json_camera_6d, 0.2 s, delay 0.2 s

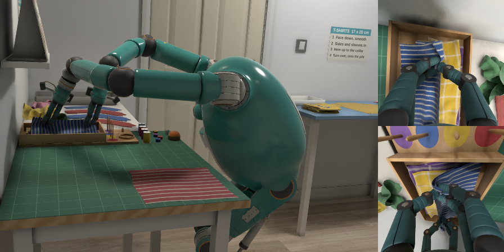R -385 -16 1533, -39 88 26, 31 39 -87, 0, tips 0 -11 142, 12 3 142, -12 -2 145. L -531 -22 1494, -53 82 21, -30 -41 86, 0, tips 0 0 144, 12 -10 147, -12 -14 144. Base. Camera 412, 6 -97 -22
{"right": {"position": [-0.385, -0.016, 1.533], "rotation": [0.869, 0.256, 0.423, 0.307, 0.391, -0.868], "gripper": 0.000, "thumb": [0.000, -0.011, 0.142], "index": [0.012, 0.003, 0.142], "middle": [-0.012, -0.002, 0.145]}, "left": {"position": [-0.531, -0.022, 1.494], "rotation": [-0.791, -0.396, -0.466, -0.299, -0.415, 0.859], "gripper": 0.000, "thumb": [0.000, 0.000, 0.144], "index": [0.012, -0.010, 0.147], "middle": [-0.012, -0.014, 0.144]}, "base": [0.000, 0.000, 0.000]}

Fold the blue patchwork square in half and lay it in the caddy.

{"right": {"position": [-0.394, -0.010, 1.561], "rotation": [0.873, 0.242, 0.423, 0.310, 0.392, -0.866], "gripper": 0.000, "thumb": [0.000, 0.004, 0.134], "index": [0.012, -0.002, 0.140], "middle": [-0.012, -0.018, 0.136]}, "left": {"position": [-0.541, -0.013, 1.521], "rotation": [-0.789, -0.396, -0.471, -0.298, -0.423, 0.855], "gripper": 0.000, "thumb": [0.000, -0.020, 0.131], "index": [0.012, 0.013, 0.137], "middle": [-0.012, -0.006, 0.140]}, "base": [0.000, 0.000, 0.000]}
